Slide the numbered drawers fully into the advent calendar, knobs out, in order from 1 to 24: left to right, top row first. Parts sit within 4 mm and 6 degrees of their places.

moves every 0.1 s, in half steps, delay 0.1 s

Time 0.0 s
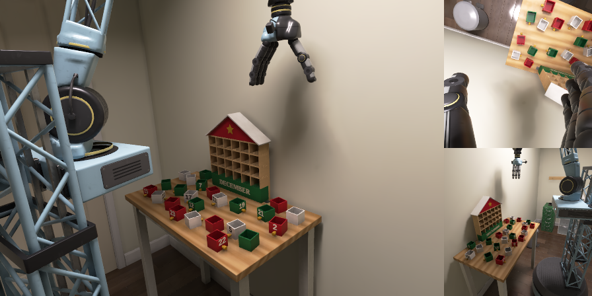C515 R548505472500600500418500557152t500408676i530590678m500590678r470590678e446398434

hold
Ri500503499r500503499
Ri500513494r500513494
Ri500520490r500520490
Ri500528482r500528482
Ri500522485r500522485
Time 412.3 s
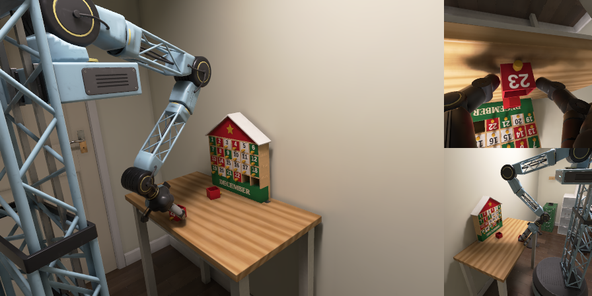C515 R442632506526575561420481557053t500461676i530625657m500537679r470625657e472494524

Rt500506500m500494500
Rt500504499i500497502m500494499r500498502
Ri500493506r500493506
Rt500504499i500493506m500493498
Ri500494505r500493505
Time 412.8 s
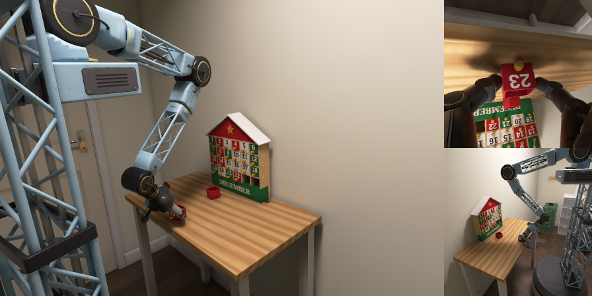C515 R442632506526575561420481557048t500463676i530621660m500535678r470621660e472494524

Ri500492506m500494499r500494504
Rr500494504
R500496500t500506499m500493499
R500472500t500510498i500496503m500487497r500495503
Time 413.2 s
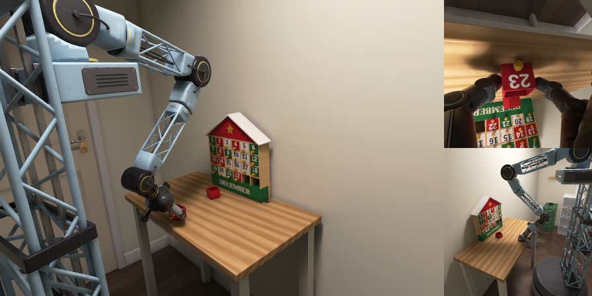C515 R442632506526575561420481557048t500463676i530613666m500534678r470614665e472493525

R500444500t500514496i500493504m500480494r500493504e513456504
R504422501t500514496i500492505m500479494r500492505
R513418504i500492505m500480495r500493504
R540432515504500498500t500513497i500492505m500481495r500493504
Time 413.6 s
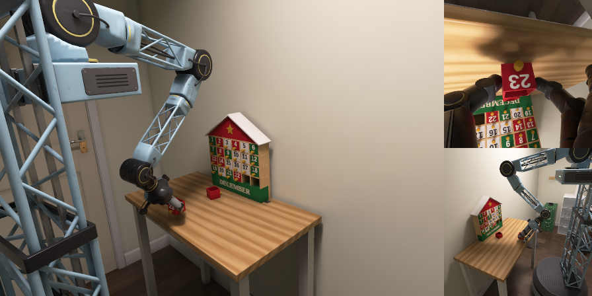C515 R442620506526575561420481557046t500464676i530606671m500534678r470606670e475481526

R572456528504500496500i500493504r500493504e529428489
R601480539505498494500e537436480
R613496542505498494500t500512497r500494503
R618506544507498493500
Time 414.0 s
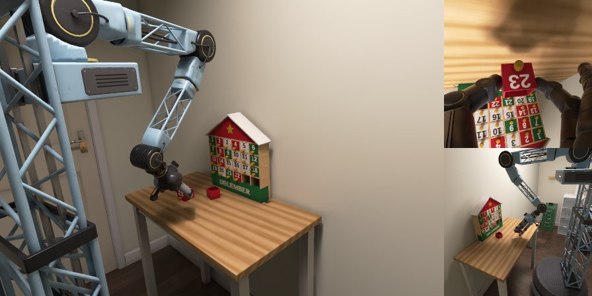C515 R458612513527573563419482556046t500464676i530599675m500534678r470599674e481467523

R619508545505498491500i500498501r500496502
R619508545505498491500e530470479
R618506546507500493500e532476478
R611508542505500494500e529480478
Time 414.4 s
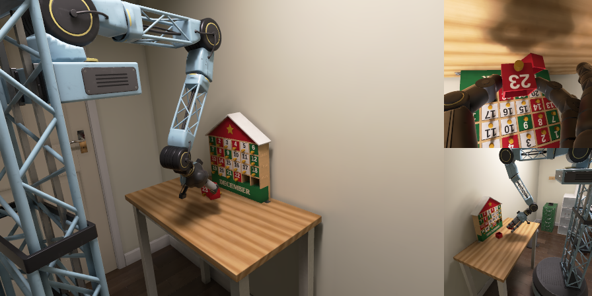C515 R482614522530568567417484554046t500464676i530597676m500534678r470595676e487462519

R602506540504498493500e523486481
R588504538
R574502535503500497500
R555500535
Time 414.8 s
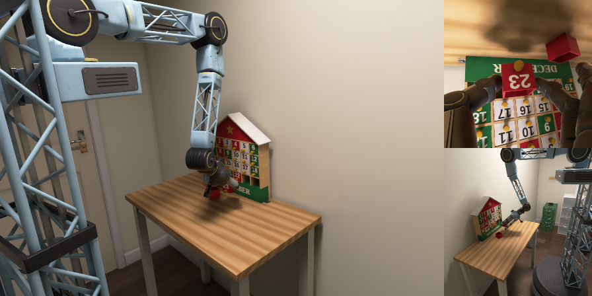C515 R502615531532565569416485553046t500464676i530597676m500534678r470594676e491459515

R539500531
R523498519
hold
hold
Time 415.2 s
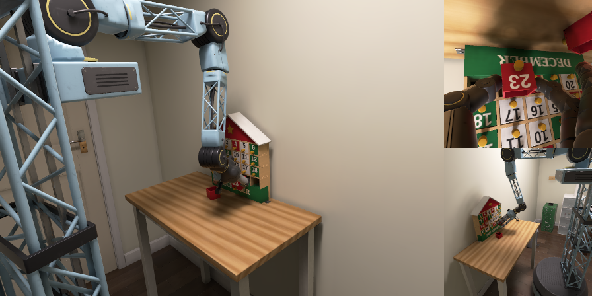C515 R510615536532565569416485553046t500464676i530597676m500534678r470594676e492458515

hold
hold
R503502503
R507502507501500499500
R509502508
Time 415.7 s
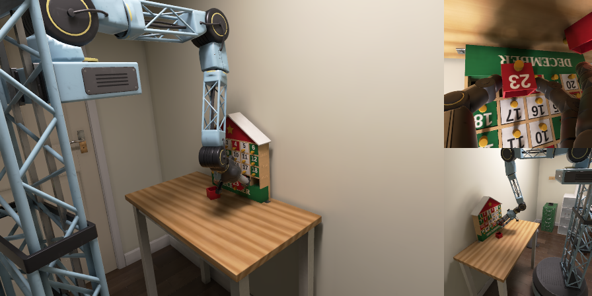C515 R510615536532565569416485553046t500464676i530597676m500534678r470594676e492458515

R510502507
R510502504
R511504502
R511504502499500501500
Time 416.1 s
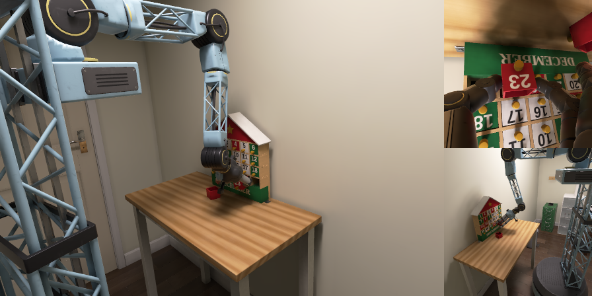C515 R512616537533564570416485553046t500464676i530597676m500534678r470594676e492459515

R509500505496502504500
R506494508493506507500
R505492513490510507500
R505492513490510507500
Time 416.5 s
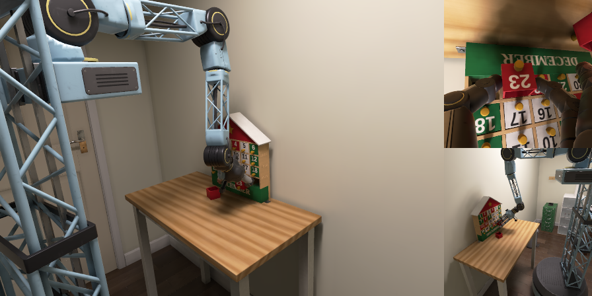C515 R514616538532567567418484555046t500464676i530597676m500534678r470594676e491455515

R505494513493510507500
R506496511493510507500
R506496511495508506500
R505496510
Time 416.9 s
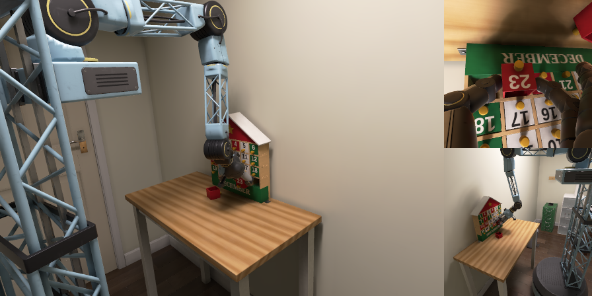C515 R515615541533572561423483562046t500464676i530597676m500533678r470594676e490450516

R503498506499502501500
R505498507m500482496
R503500506500502500500
Rm500483496
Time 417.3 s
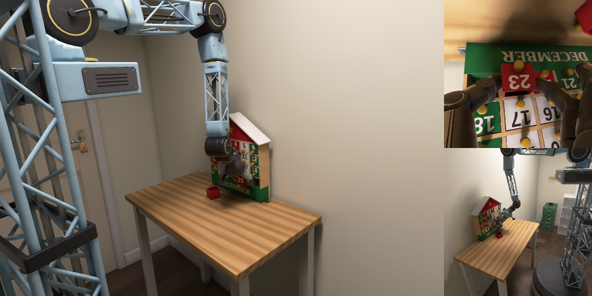C515 R516615542534573559424483563046t500464676i530597676m500533678r470594676e489449516

R500500500
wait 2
Rt500506499m500491498
Rt500501500m500499500
Rt500499500m500501500
hold
Rt500499500m500501500
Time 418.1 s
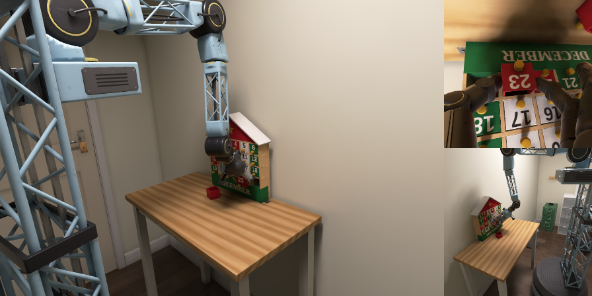C515 R516615542534573559425483564050t500463676i530597676m500535678r470594676e489449516

Rt500499500
Rt500495500m500504500
Rt500493500i500514492m500506500r500515492
Rt500495500i500517490m500505500r500520489
Ri500516490m500502500r500522486
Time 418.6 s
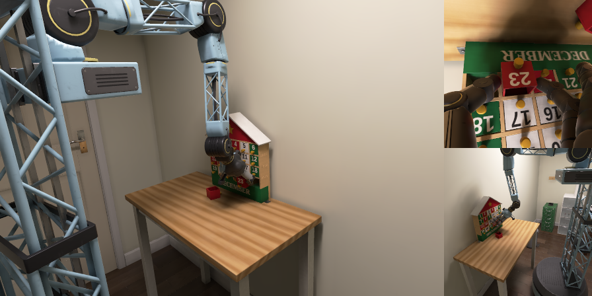C515 R516615542534573559425483564058t500458676i530603673m500540678r470601673e489449516

Ri500514490r500517488
Ri500512490r500511491
R493498493503500503500i500510492r500507494
R477492481506500505500r500504497
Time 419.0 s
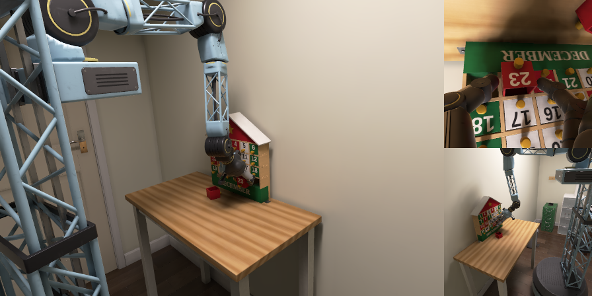C515 R516615542534573559425483564060t500457676i530620661m500541678r470621659e490449516

R464490474507500507500e519500482
R455488480509500508500e519498482
R453492498507500507500
R454494523
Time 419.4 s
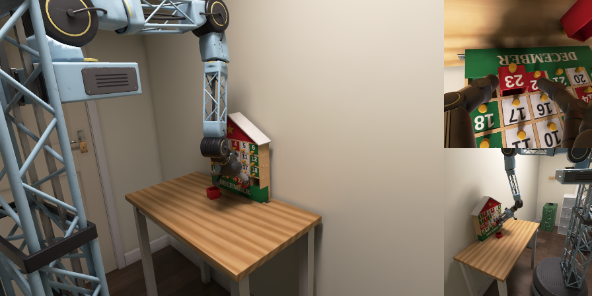C515 R508613538530571563426476563060t500457676i530625657m500541678r470625657e493449513

R469498539
R492496541
R513496533
R525496526
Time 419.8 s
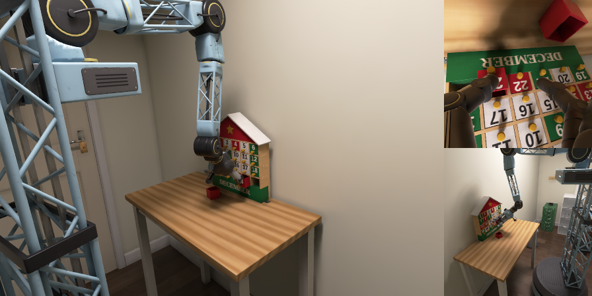C515 R504612545530571564426475563060t500457676i530625657m500541678r470625657e489448516

R525498523
R528496523
R522496518
R513498509t500501500
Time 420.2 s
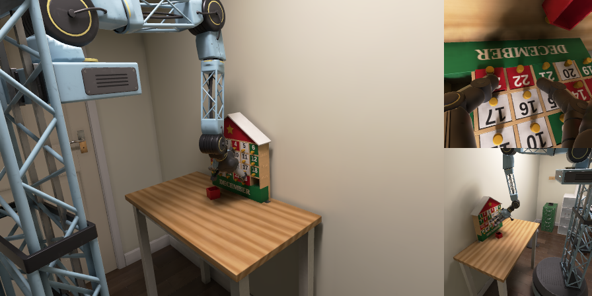C515 R509611550530571564426475563061t500457676i530625657m500541678r470625657e489447516

hold
hold
R483500487t500499500m500501500
R462500470501496499500t500498500e499506501
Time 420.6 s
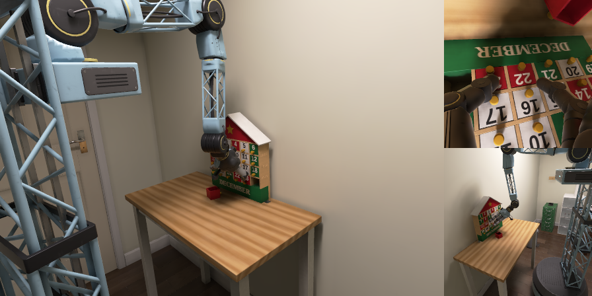C515 R509611550530571563427475563060t500458676i530625657m500541678r470625657e489446516

R446502464493480499500e499494501
R448502474484464499500t500499500e488484508
R454502490476448500500e478470512
R463506504472440498500
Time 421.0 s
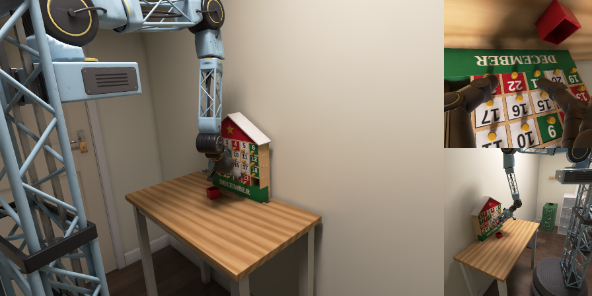C515 R499612544520576562417479551062t500457676i530625657m500541678r470625657e486444518

R472502512469436496500
R472504512469436493500
R472502515470436488500
R471504514471436484500
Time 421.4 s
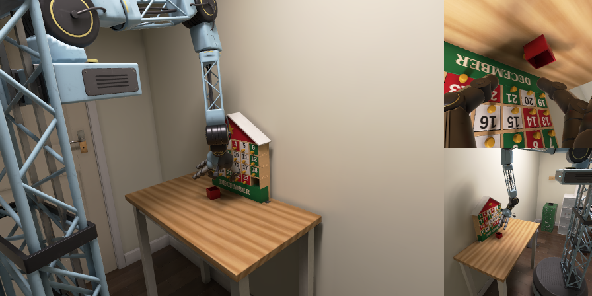C515 R492613546498587549401490513062t500457676i530625657m500541678r470625657e479438522

R471504517472438480500
R469504515475442480500
R474504514481452482500
R482502511485466486500
